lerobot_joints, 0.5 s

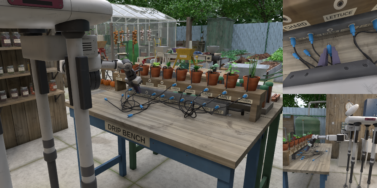R joints -79 94 94 107 -75 -60 -36, 791 214 67, 50 3 -87, 4 -100 -1, 13. Torso joints 607. Base. Camera -272 -782 438, 71 65 -26, 67 -74 -1
{"j1.pos": -78.6, "j2.pos": 93.7, "j3.pos": 93.8, "j4.pos": 106.7, "j5.pos": -75.1, "j6.pos": -60.1, "j7.pos": -35.6, "grip.pos": 12, "t1.pos": 606.9, "forward.pos": 0.0, "left.pos": 0.0, "turn_left.pos": 0.0}

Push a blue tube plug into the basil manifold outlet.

{"j1.pos": -75.6, "j2.pos": 92.1, "j3.pos": 94.6, "j4.pos": 103.0, "j5.pos": -74.6, "j6.pos": -59.2, "j7.pos": -33.2, "grip.pos": 0, "t1.pos": 606.9, "forward.pos": 0.0, "left.pos": 0.0, "turn_left.pos": 0.0}
